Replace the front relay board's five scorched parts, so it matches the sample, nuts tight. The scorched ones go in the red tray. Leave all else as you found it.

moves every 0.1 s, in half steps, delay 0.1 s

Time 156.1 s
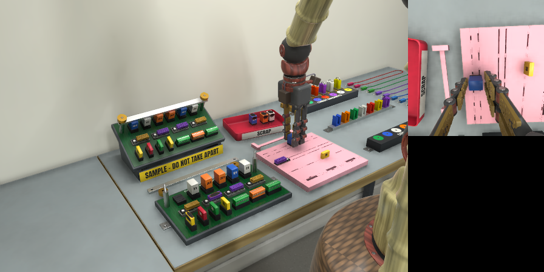C527 R562634504503600502551501414036e573490431

hold
hold
hold
hold
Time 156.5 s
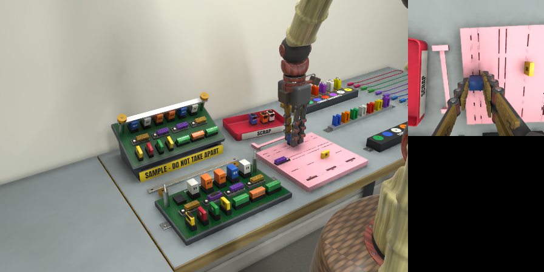C527 R562634505503600502551501414027e573490431

hold
hold
R500494497
R501490498
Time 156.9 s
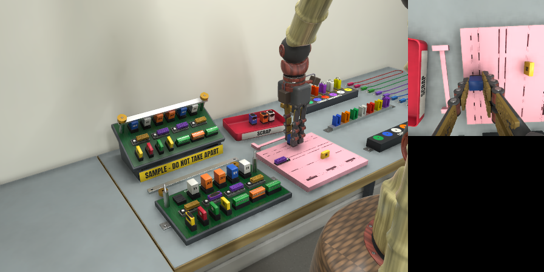C527 R562634505503600502551500414026e573490431

R500484500
R499480502
R499474502
R500470503
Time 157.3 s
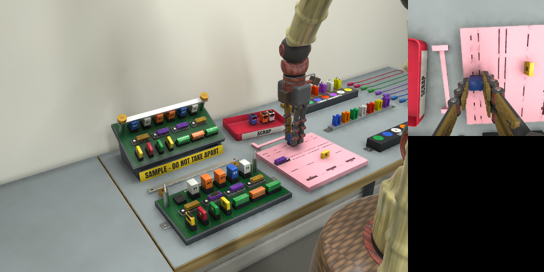C527 R562634505503600502551500414026e573490431

R499468504
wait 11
R499468504
hold
hold
hold
R499466504
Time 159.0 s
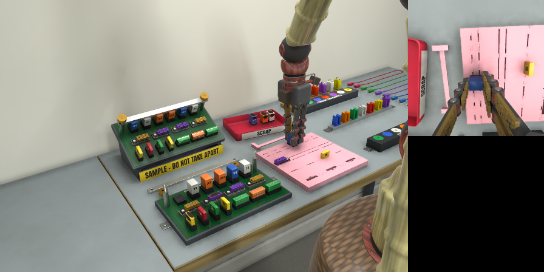C527 R562634505503600501551500414026e573489430

hold
hold
hold
hold
hold
hold
hold
hold
hold
hold
hold
hold
R498466503
hold
hold
hold
hold
hold
hold
hold
R499464504
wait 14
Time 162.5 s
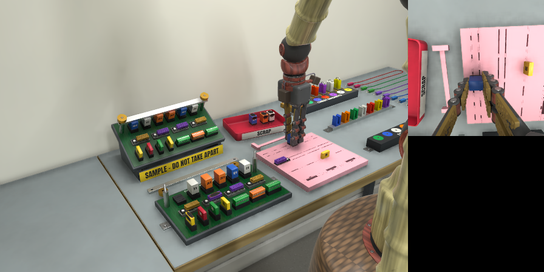C527 R562634505503600501551500414026e573489430

hold
hold
hold
hold
hold
R498464503
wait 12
R499466502
hold
hold
hold
hold
hold
hold
hold
hold
hold
R499466502
hold
hold
hold
hold
hold
hold
hold
hold
R499466502
hold
hold
hold
hold
hold
hold
hold
R499466502
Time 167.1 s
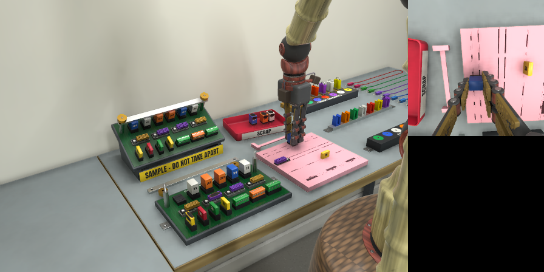C527 R562634505503600502551500414026e573489430

hold
hold
hold
R499464502
hold
hold
hold
hold
hold
hold
hold
hold
R499466502
R499468502
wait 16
R499468502
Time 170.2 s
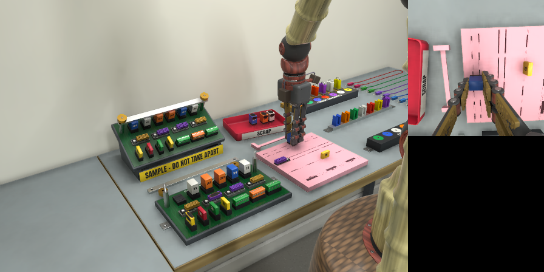C527 R562633505503600502551500414026e573489430

hold
hold
hold
hold
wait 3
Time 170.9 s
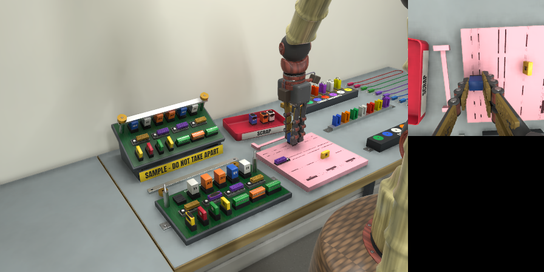C527 R562633505503600502551500414026e573488430

hold
hold
hold
hold
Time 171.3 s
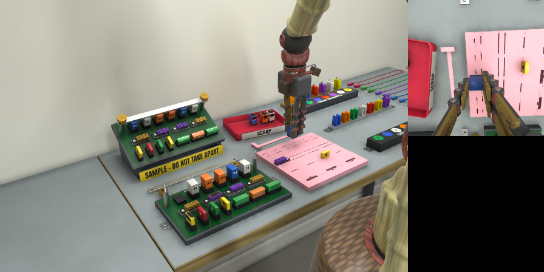C527 R562628506502600504551502414026e573487428

hold
hold
hold
hold
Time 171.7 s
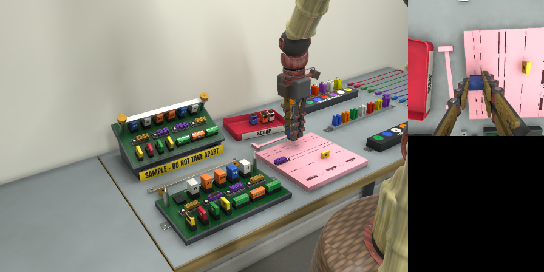C527 R562630506503600502551501414026e573487429

hold
R500496497
hold
hold
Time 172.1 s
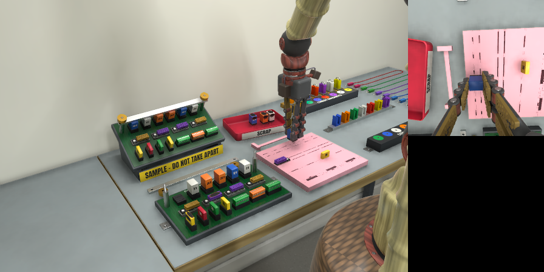C527 R562630505503600502551501414026e573488429

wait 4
R490478490
R476460479
R451448459
R430454440
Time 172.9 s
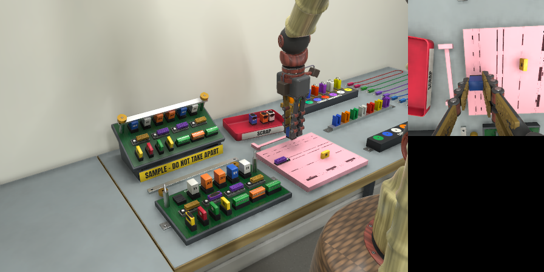C527 R560626504503600503551501414026e573485426

R413460432
R409466429
R408470426498500503500
R408474426
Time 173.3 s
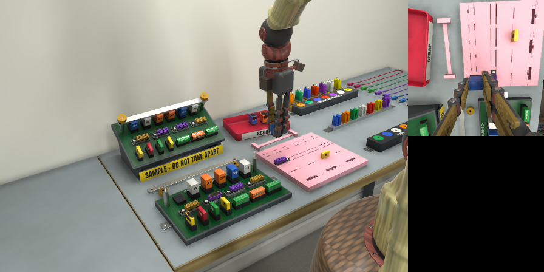C527 R545619491503600503551501414026e567479416

R408478426
R407482425
R407484425
R407488425496500502500
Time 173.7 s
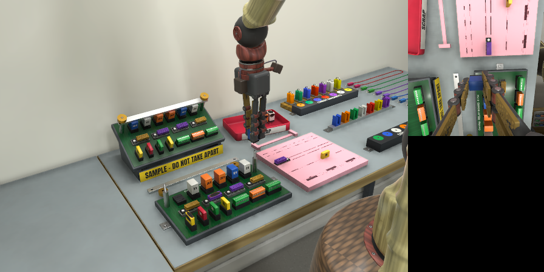C527 R526614477502600503551501414026e561474406

R408490426
R407492427498500503500
R408496426
R408500426498500503500
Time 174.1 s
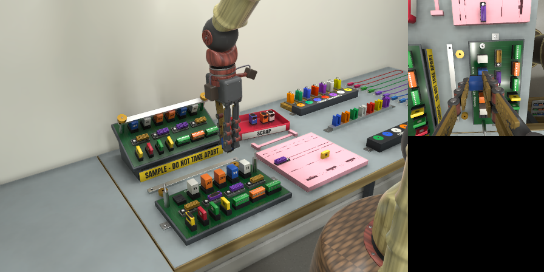C527 R507613462502600502551500414026e554473399

R408506426
R409514429
R413526432
R426538439498500503500
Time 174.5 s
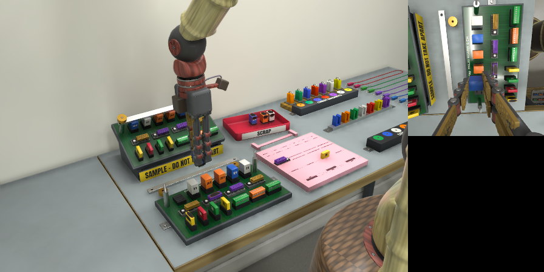C527 R488614447502600501551500414026e546474395

R449554458
R473560476
R493554492
R501538498
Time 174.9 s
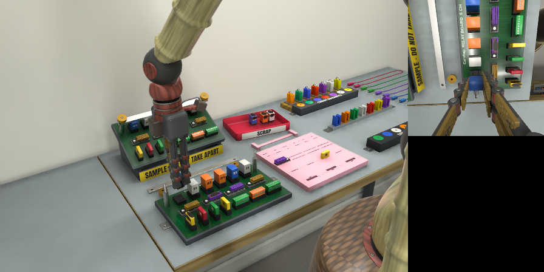C527 R477624438501600500551500414026e536480395

R503518500
hold
hold
hold
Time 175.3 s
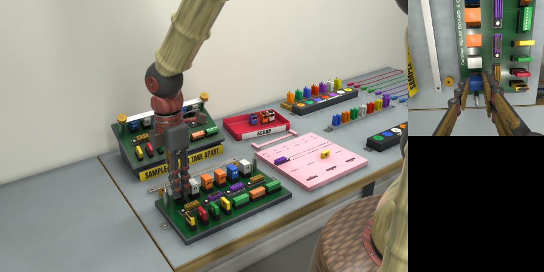C527 R477630438500600500551500414026e534483397

hold
hold
hold
R504496501
R506496502
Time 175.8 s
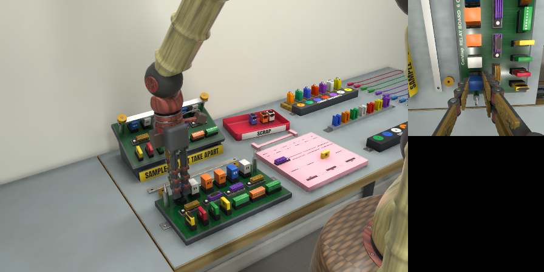C527 R476630438500600500551500414026e534483397

hold
hold
hold
R501500498
R501504498
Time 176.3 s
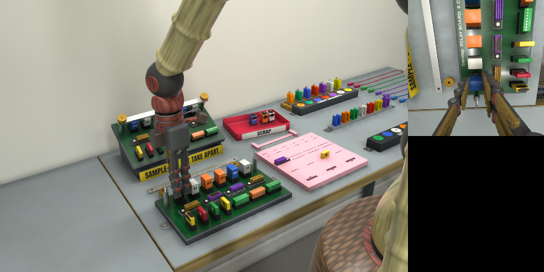C527 R477630439500600500551500414026e534483397

R501510498
R504514498
R504518498
R507524498
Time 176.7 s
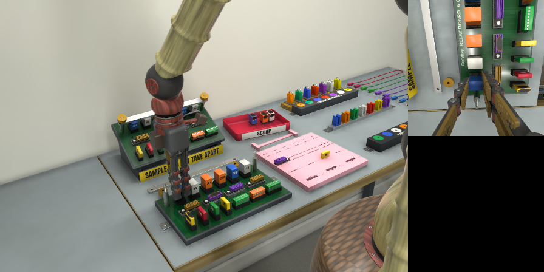C527 R477631438500600500551500414026e533483397

R508530496500502500500
R509538495
R509538495
R511540493
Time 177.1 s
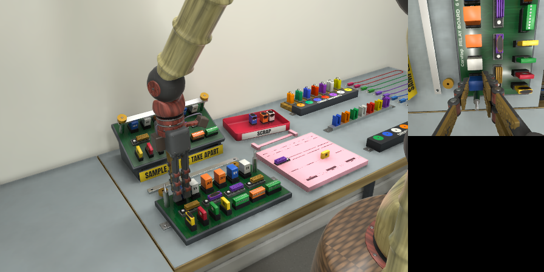C527 R477632439499600500550501413026e532484398

R511542493
hold
hold
R506524495
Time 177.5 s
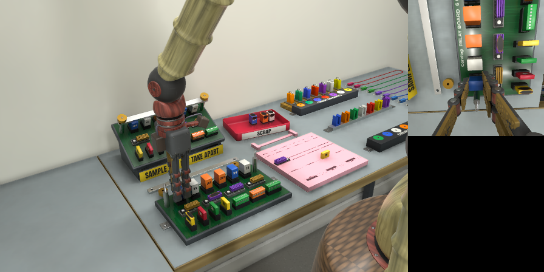C527 R477632439499600501550501413026e532485398

R505510496
R504500498
R503494500
R503492500
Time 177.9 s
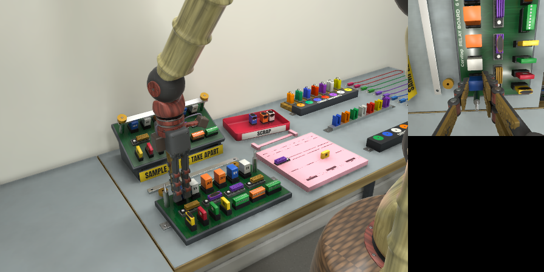C527 R477632439500600500550501413026e533484398

hold
hold
R501492498500500500510
R501492498500500500508
hold
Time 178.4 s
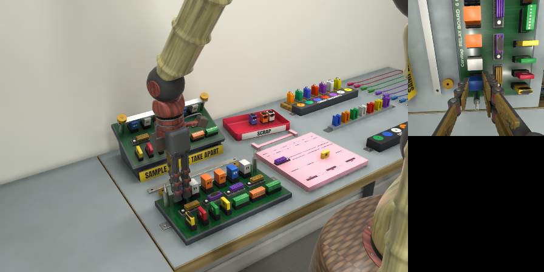C527 R477632439500600500550500413026e533484398

hold
hold
hold
R504488501
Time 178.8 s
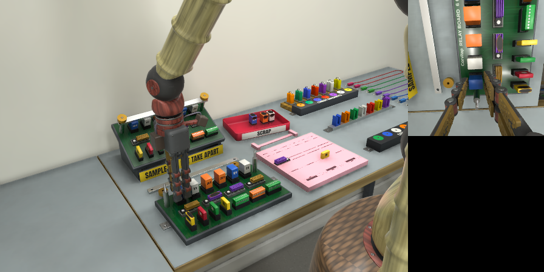C527 R477632438500600500550500413034e533484397

R504468501
R508448499
R518440496
R539446495
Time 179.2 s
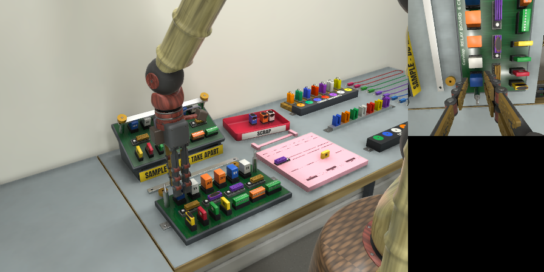C527 R477627439500600500550500413034e536481396

R566456493
R585476492
R587498492
R572526493
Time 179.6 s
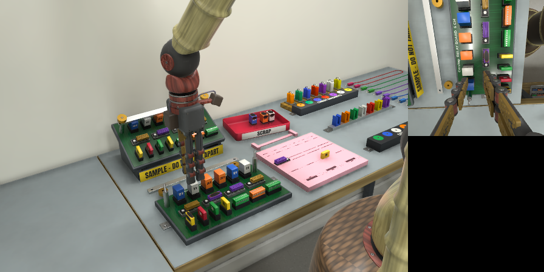C527 R488618438499600500550501414034e546474391

R545546494
R522558497
R508560499
R503548500
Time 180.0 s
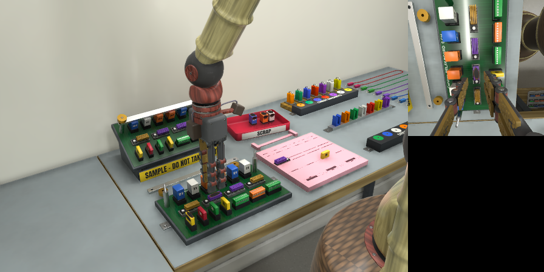C527 R498626437500600500550500413034e547475393

R504534498
R504516498
hold
hold
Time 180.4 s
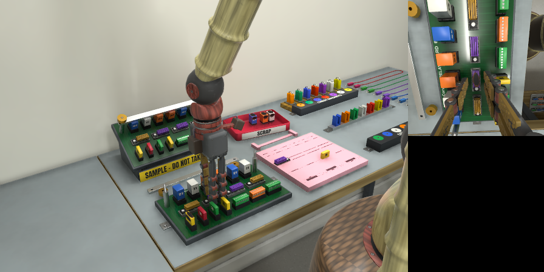C527 R498635437500600500550500413034e543479396

hold
R501498498500500500472
hold
hold
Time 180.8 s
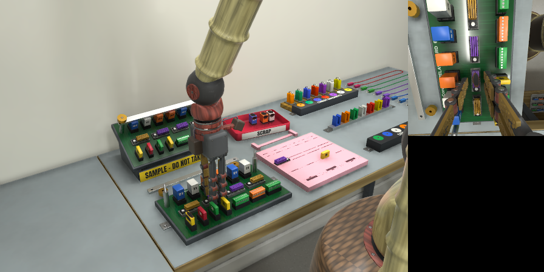C527 R498635436500600500550500413034e543480396

R503496500
hold
hold
hold
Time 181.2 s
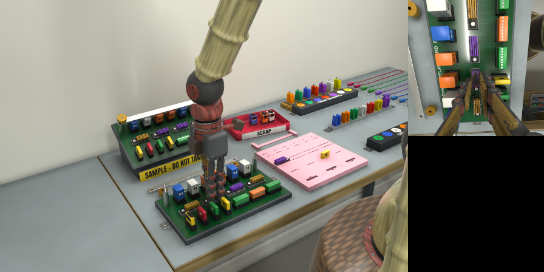C527 R498635437500600500550500413013e543480396

hold
hold
hold
hold
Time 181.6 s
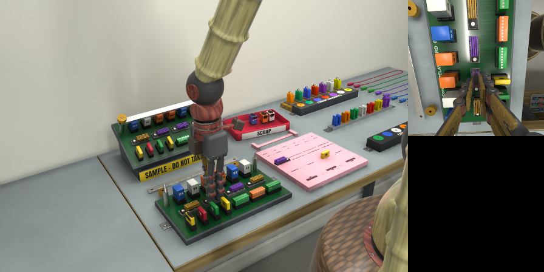C527 R498635436500600500550500413012e543480396

hold
R503492500
R503482500
R503466500
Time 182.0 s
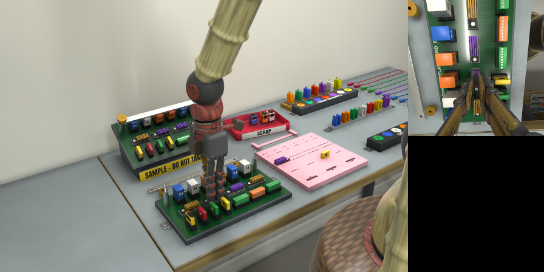C527 R498635436500600500550500413012e543480396

R503446500
R505432509
R510440526
R514448557
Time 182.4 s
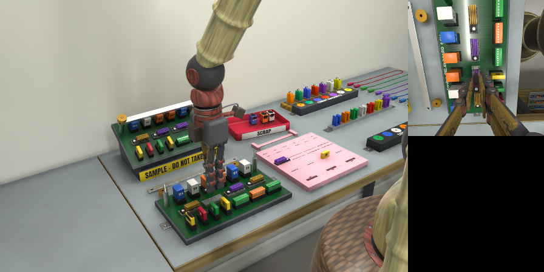C527 R499625437500600501550501414012e548475393

R521454587500502500500
R528464603500504500500
R531470610500506500500
R532476611501508498500
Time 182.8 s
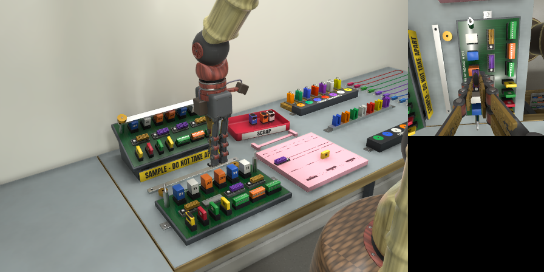C527 R502617455499600499549500413012e551474397

R531480613503508500500
R530484612503508500500
R530488612503506500500
R531490613501506498500
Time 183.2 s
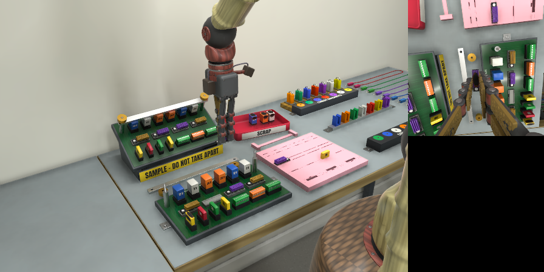C527 R508614478500600499544500410012e553477408

R531492613503508500500
R531494613503508500500
R531496613503508500500
R531500613502506501500
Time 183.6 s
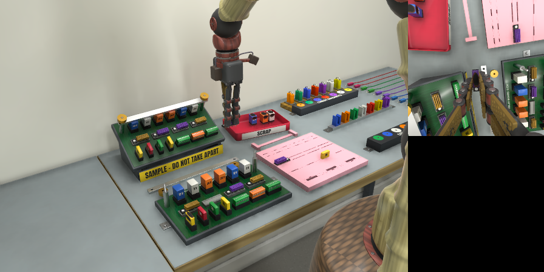C527 R514613501500600500540500408012e553484421

R531502613502508501500
R531506613503508500500
R530508612503508500500
R529512609503506500500
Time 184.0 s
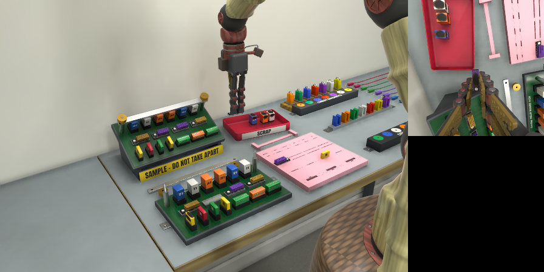C527 R520614524500600499535499406012e554494435

R529520609503504500500
R526528597503504500500
R519538576
R512542547
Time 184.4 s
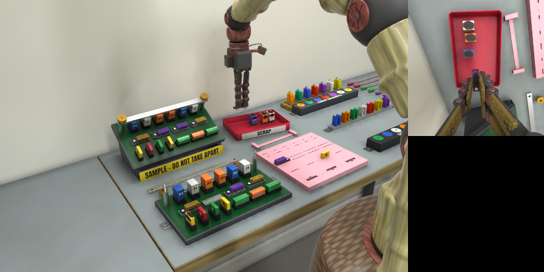C527 R525618543500600499532499405012e556510450

R505540519
R500526503
R498510496
hold
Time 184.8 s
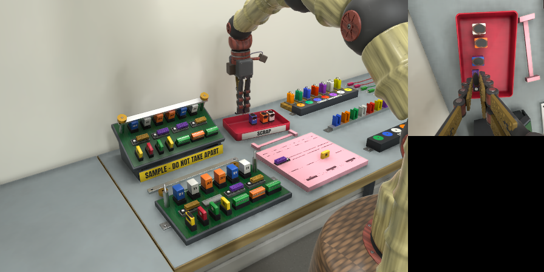C527 R526626550500600500531500405012e556519455

hold
hold
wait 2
R498494493
hold
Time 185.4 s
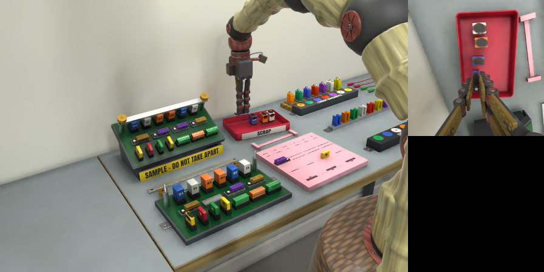C527 R526627550500600500532500405012e556519455

hold
hold
hold
R500518497
